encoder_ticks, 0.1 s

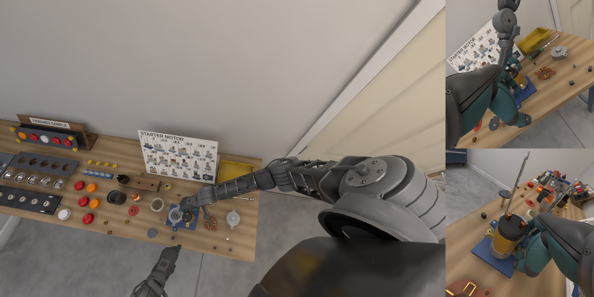R joints 18 18 -67 66 28 -21 15, 391 -5 66, -10 12 -99, 77 63 0, 5, tips 16 33 106, 21 61 108, 6 44 70, -10 41 62. L joints 41 58 -106 109 8 -17 36, 280 160 173, 0 0 -100, -46 89 0, 36, tips 15 -12 124, 16 -82 126, 6 -43 74, -10 -40 66. Torso joints 745. Base. Camera 200 -46 1027, 28 -32 -90, -75 -66 0
2252,2256,1281,2798,2361,1805,2223,5,16,33,106,21,61,108,6,44,70,-10,41,62,2512,2710,847,3293,2144,1852,2463,36,15,-12,124,16,-82,126,6,-43,74,-10,-40,66,745,0,0,2048

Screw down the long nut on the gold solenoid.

2252,2256,1281,2799,2360,1805,2224,2,8,34,106,28,58,108,6,44,71,-10,41,64,2512,2710,847,3294,2143,1852,2463,36,15,-12,124,16,-82,126,6,-43,74,-10,-40,66,745,0,0,2048
